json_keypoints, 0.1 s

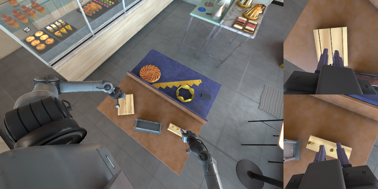R 507 -136 127, 37 40 -84, 74 -67 0, 32. L 300 427 173, 20 16 -97, 62 -78 0, 17. Base. Camera 199 45 1021, 27 31 -91, 75 -66 0
{"right": {"points": [462.5, -183.8, 227.6, 487.5, -118.0, 127.0, 526.0, -153.0, 127.1]}, "left": {"points": [275.2, 408.1, 288.7, 311.3, 412.8, 172.8, 287.9, 442.2, 172.8]}, "base": [0.0, 0.0, 0.000]}

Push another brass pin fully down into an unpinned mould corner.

{"right": {"points": [462.4, -183.3, 227.0, 487.2, -117.7, 126.2, 525.8, -152.7, 126.4]}, "left": {"points": [275.5, 408.3, 288.8, 311.4, 412.8, 172.8, 288.0, 442.1, 172.8]}}
